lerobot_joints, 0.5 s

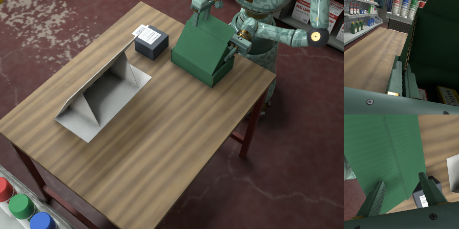R joints 85 14 -69 95 121 -137 40, 501 -36 233, 16 -2 -99, 98 -8 16, 59. L joints 48 33 -92 111 -17 -98 132, 507 111 106, 100 -2 -8, -2 -100 3, 2. Torso joints 311. Base. Camera 1593 639 1459, -44 -33 -84, -61 80 1
{"right_j1.pos": 85.3, "right_j2.pos": 14.1, "right_j3.pos": -68.7, "right_j4.pos": 94.5, "right_j5.pos": 120.9, "right_j6.pos": -137.3, "right_j7.pos": 39.8, "right_grip.pos": 54, "left_j1.pos": 48.5, "left_j2.pos": 33.4, "left_j3.pos": -92.2, "left_j4.pos": 110.7, "left_j5.pos": -17.2, "left_j6.pos": -98.0, "left_j7.pos": 132.0, "left_grip.pos": 2, "t1.pos": 311.3, "forward.pos": 0.0, "left.pos": 0.0, "turn_left.pos": 0.0}

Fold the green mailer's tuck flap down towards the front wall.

{"right_j1.pos": 77.8, "right_j2.pos": 12.1, "right_j3.pos": -66.5, "right_j4.pos": 86.1, "right_j5.pos": 117.8, "right_j6.pos": -135.8, "right_j7.pos": 32.3, "right_grip.pos": 54, "left_j1.pos": 48.6, "left_j2.pos": 33.3, "left_j3.pos": -91.8, "left_j4.pos": 111.1, "left_j5.pos": -15.9, "left_j6.pos": -98.0, "left_j7.pos": 131.2, "left_grip.pos": 0, "t1.pos": 311.6, "forward.pos": 0.0, "left.pos": 0.2, "turn_left.pos": 0.0}
